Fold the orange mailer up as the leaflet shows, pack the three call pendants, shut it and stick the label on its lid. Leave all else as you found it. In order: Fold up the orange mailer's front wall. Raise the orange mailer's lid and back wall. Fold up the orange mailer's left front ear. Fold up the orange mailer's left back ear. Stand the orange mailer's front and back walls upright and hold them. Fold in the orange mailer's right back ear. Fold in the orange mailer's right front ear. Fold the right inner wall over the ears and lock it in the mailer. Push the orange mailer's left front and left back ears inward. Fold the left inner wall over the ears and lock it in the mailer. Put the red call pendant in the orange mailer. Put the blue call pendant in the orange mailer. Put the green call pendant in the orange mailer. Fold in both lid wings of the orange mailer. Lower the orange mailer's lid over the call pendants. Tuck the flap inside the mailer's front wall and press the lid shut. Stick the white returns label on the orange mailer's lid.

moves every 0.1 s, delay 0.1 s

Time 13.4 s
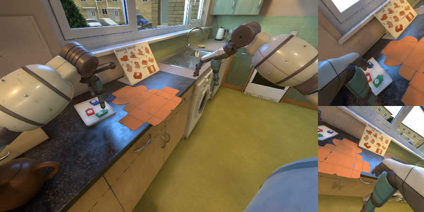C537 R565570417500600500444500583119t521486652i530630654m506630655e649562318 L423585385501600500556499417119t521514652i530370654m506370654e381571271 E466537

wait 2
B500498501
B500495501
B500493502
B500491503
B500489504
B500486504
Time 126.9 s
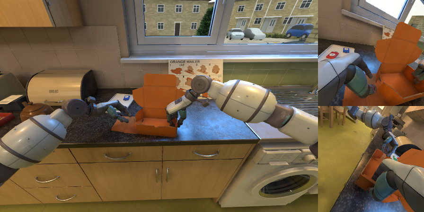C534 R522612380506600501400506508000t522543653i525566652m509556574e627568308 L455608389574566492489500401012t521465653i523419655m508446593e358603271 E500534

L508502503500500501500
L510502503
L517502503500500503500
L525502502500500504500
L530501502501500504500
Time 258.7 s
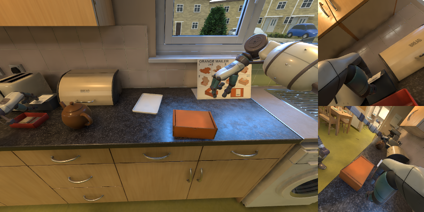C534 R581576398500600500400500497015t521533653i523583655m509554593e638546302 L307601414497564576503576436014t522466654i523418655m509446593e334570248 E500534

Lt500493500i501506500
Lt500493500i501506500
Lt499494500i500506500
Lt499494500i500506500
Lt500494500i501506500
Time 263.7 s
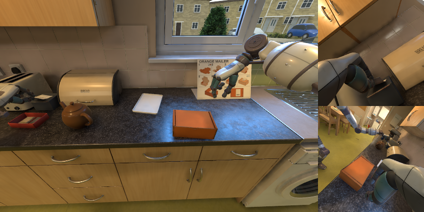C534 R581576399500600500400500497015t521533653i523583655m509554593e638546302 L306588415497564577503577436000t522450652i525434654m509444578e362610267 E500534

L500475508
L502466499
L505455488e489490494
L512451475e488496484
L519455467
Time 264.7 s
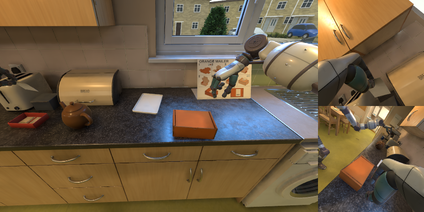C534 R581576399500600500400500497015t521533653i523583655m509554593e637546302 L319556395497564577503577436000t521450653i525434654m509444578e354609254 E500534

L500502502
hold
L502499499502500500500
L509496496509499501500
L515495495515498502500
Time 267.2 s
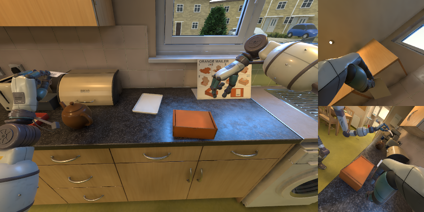C534 R581576399500600500400500497015t521533653i523583655m509554593e638547302 L385545378491495599500600505000t522450653i525434655m509444578e384642235 E500534

L550501489492504499500e437456476
L554503489490503499500e443454487
L554504490490503499500e454457499
L554505492489503498500e464462511
L551505494489502498500e475469519
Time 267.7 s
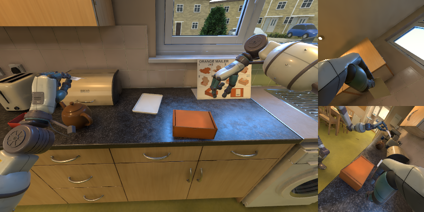C534 R581576398500600500400500497015t521533653i523583655m509554593e638546302 L412548373496512599503599488000t522450653i525434655m509444578e359622231 E500534

L533504496492501499500e486481515
L514501498e494491507
Le497497500
hold
hold
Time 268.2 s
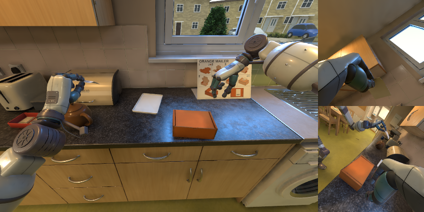C534 R581576399500600500400500497015t521533653i523583655m509554593e638546302 L418549373496517599503599483000t522450653i525434655m509444578e355617235 E500534

hold
L525503500494500498500
L550506499488501496500e505493541
L566508498484501496500e515497557
L566509499483501496500e528504562
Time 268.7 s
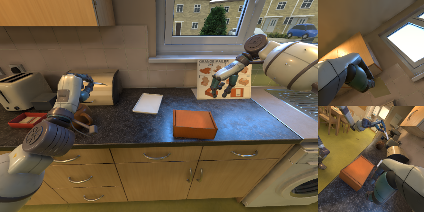C534 R581576399500600500400500497015t521533653i523583655m509554593e638546302 L434551372498529596507595471000t522450653i525434655m509444578e358616248 E500534

L565509499483501496500e541511565
L565509498483501496500e551513565
L565509498484501496500e559513563
L565508499485501496500e565511560
L565510501487501497500e568510552
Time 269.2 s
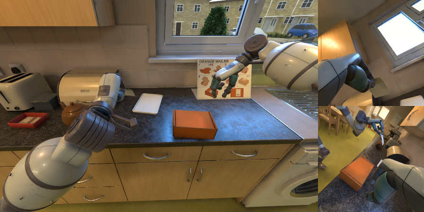C534 R581577399500600500400500497015t521533653i523583655m509554593e638546302 L467557371502554584512583446000t522450653i525434655m509444578e384623279 E500534

L565510502489501497500e569509544
L565511503492501497500e567508535
R499500498 L564512504494501498500e564507527
R496500491500502500500 L564513506497500498500e560506520
R493501483500505500500 L564513506e556505514
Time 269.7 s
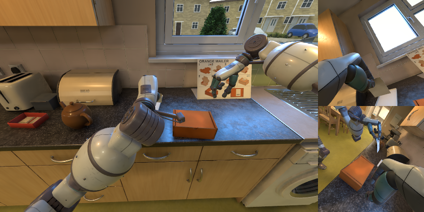C534 R580576397500600500400500497015t521533653i523583655m509554593e639546301 L499563373505564576515575436000t522450653i525434655m509444578e417627296 E500534

R491501478500506500500 L565513506500500498500e554503511
R491501476500506501500 L565513505e552502508
R490502477500506501500 L564514506e551501506
R491502479500506501500 L564514507500501499500e550499505
R494501487 L564514507e550498504
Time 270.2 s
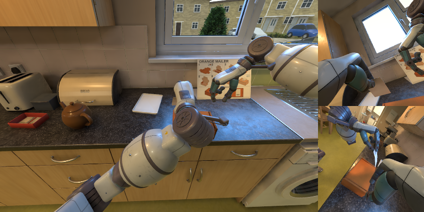C534 R575577387501600500400501508015t521533653i523583655m509554593e647548291 L532570376506564576517575436000t522450653i525434655m509444578e444628300 E500534

R497500494 L560512506500500498500e547496502
L539508504
L516503502
hold
R499499500
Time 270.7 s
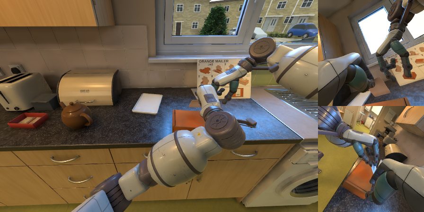C534 R575578385500600500400500509015t521533653i523583655m509554593e647548290 L549573378507564576518574436000t522450653i525434655m509444578e457626301 E500534

hold
hold
hold
R502501501
hold
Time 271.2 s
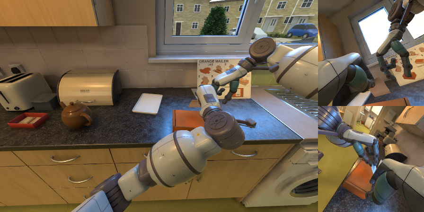C534 R575578385500600500400500509015t521533653i523583655m509554593e647548290 L548573378507564576518574436000t522450653i525434655m509444578e457626301 E500534

R501500501
hold
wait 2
R495502502 L501506500
R490505505 L502511500
R487507507 L502515500
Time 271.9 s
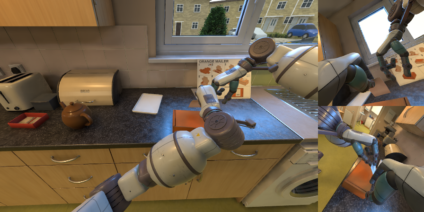C534 R574578386500600500400500509015t521533653i523583655m509554593e646548292 L549575378507564576518574436000t522450653i525434655m509444578e456628300 E500534

R488507507 L502514499
R488506507 L501515496e495506495
R488507506 L500515493e494506494
R483508505 L499514491e494507493
R477509503 L499514489e495508491
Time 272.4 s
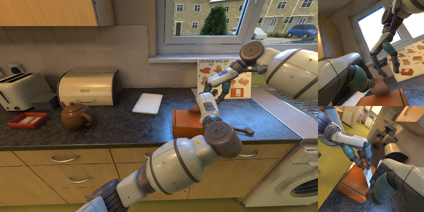C534 R566582390500600500400500509015t521533653i523583655m509554593e643550296 L549583375507564576518574436000t522450653i525434655m509444578e454631297 E500534

R474511502 L499514489e495508492
R475511502 L499514490
R476514501 L499514490
R479516501 L499514490t503495498
R482520500 L499515491
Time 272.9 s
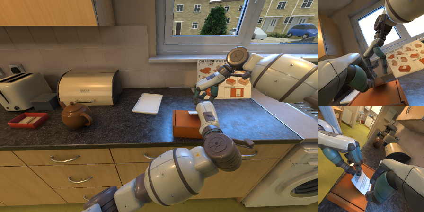C534 R555588390500600500400500509015t521533653i523583655m509554593e639553300 L549589370507564576518574436000t522450653i525434655m509444578e452635292 E500534

R485522499e497506502 L499514492
R491523498 L500510495
R496519499
R500516499
R500511500
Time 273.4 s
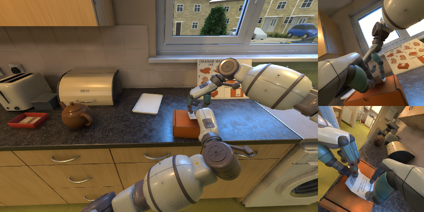C534 R550597390500600500400500509015t521532653i523582654m509554593e638556301 L548594368507564576518574436000t522450653i525434654m509444578e451637290 E500534

R501512500 L500500500
R501514500i499501501
R501515500
Ri499502501
hold
Rt500501501i499503501
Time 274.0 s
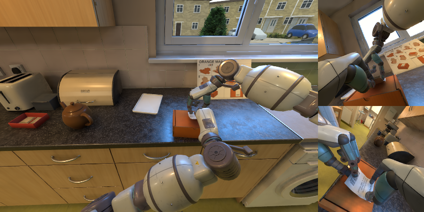C534 R550597391499600501400499509016t521532653i523582655m509554593e638557301 L549594368507564576518574436000t522450653i525434654m509444578e451637290 E500534

Ri499504501
Lt501497499i501502499
Rt501501500 Lt500499500i500501500
Lt500501500i500499500
Ri499504500 Lt500501500
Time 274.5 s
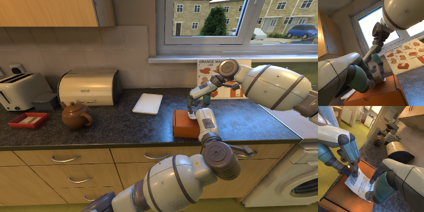C534 R551597391500600500400500509015t521533654i523582655m509554593e638557301 L548593368507564576518574436000t522451653i525433655m509444578e451637290 E500534

Lt500501500i500499500
Ri499505501 Lt500501500i499498500
Ri499504501 Lt500505500i499495500m500500501
Lt500511500i499491500m500500502
Lt500516499i499488500m500501505
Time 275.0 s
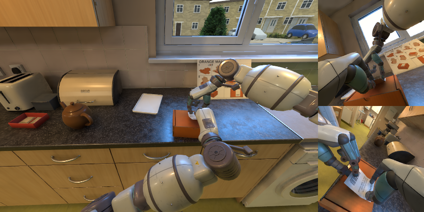C534 R551597391500600500400500509015t521533653i523583654m509554593e638557301 L548593368507564576518574436001t522457653i524428654m509444579e451637290 E500534

Ri499505501 Lt500517499i499489500m500501507
Lt500513499m500504508
Lt500509499m500501508
Lt501506500m500500507
Lt501504500
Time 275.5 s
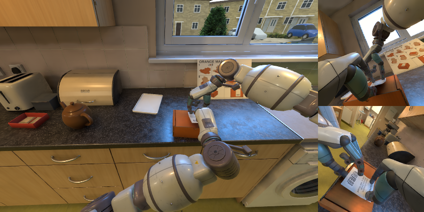C534 R551597390500600500400500509015t521533653i523582654m509554593e638557301 L548594369507564577518575436020t521472652i523417654m509447590e450637290 E500534

Ri499506501 L501499495t501502501
L501499491t501500501
Rt501500500 L500500488t501499501e500502498
L499501488t500497501e499502498
L498500489t500495500
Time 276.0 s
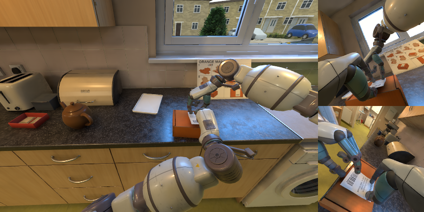C534 R551597391500600501400499509015t521533653i523583654m509554593e638557301 L548593364507564576518575436021t522473653i523417654m509446593e450638289 E500534

Ri499506502 L499500489t500495500
L499500489
L499501489
L500501491
L500501496
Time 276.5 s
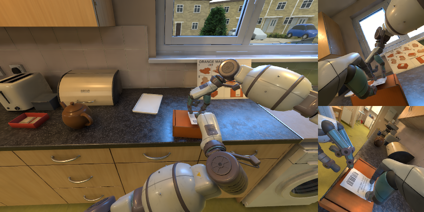C534 R551597391499600501400499509015t521533653i523582655m509554593e638557301 L547592358507564576518575436016t522468653i523417654m509446593e451640287 E500534

Rt502500501
Ri499508501
hold
hold
hold
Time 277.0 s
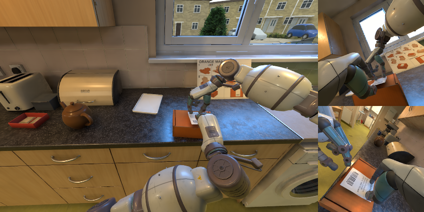C534 R551597391499600501400499509015t521534654i523583655m509554593e638557301 L547592357507564576518574436016t522468653i523417654m509446593e451640286 E500534

Rt502499500 L500502504
L501503505
Rt502498500 Le498498503
hold
Ri498508501
Ri498509501
